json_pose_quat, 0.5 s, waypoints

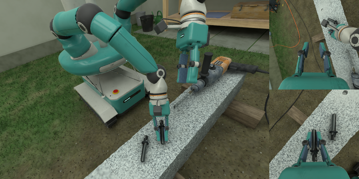R 678 -168 308, 41 -38 -83, -73 -68 -5, 13. L 709 -96 544, 30 -54 -79, -79 32 -52, 34. Camera 865 -382 762, -65 45 -61, 65 74 -15
{"right": {"position": [0.678, -0.168, 0.308], "rotation": [0.094, 0.873, -0.389, 0.277], "gripper": 0.013}, "left": {"position": [0.709, -0.096, 0.544], "rotation": [0.010, 0.485, -0.811, 0.327], "gripper": 0.034}}

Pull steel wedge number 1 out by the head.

{"right": {"position": [0.678, -0.167, 0.288], "rotation": [0.120, 0.877, -0.368, 0.287], "gripper": 0.000}, "left": {"position": [0.709, -0.097, 0.544]}}
